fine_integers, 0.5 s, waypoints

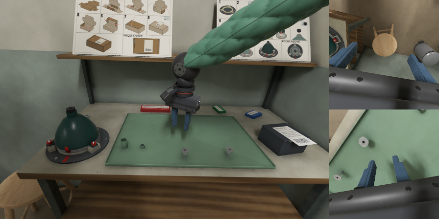R 728 -286 106, 1 0 -100, 52 85 1, 37. L 571 438 296, 0 0 -100, 0 100 0, 110. Base. Camera 256 -224 401, 90 -1 -44, 1 -100 3
72848,-28641,10604,8497,30206,95,3669,57128,43788,29591,-26,-31391,31,11000,0,0,0

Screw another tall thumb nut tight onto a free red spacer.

68258,-46118,8174,90,31376,54,3669,57079,43647,29693,-26,-31390,7,11000,7,9,7
